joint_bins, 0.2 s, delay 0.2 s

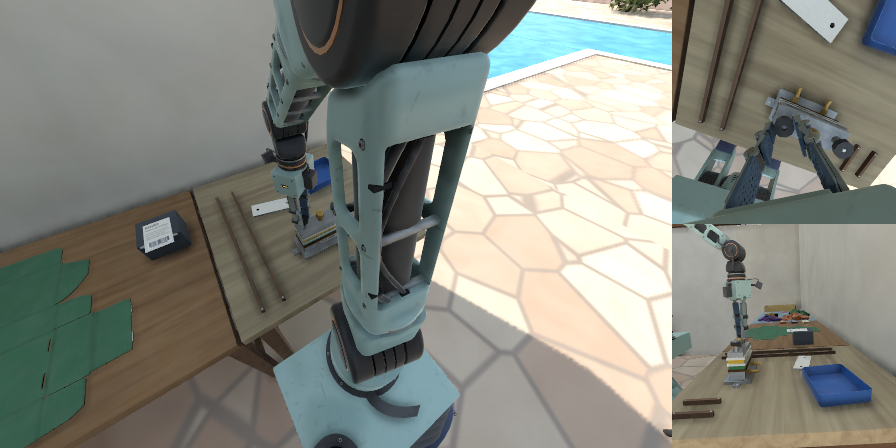R joints 14 6 7 124 -1 51 -45, 389 -49 149, 0 0 -100, 61 -79 0, 33. Torso joints 294. Camera -16 94 625, 54 -34 -77, -54 -84 0

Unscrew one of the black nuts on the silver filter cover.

133 128 133 128 128 128 38 45 128
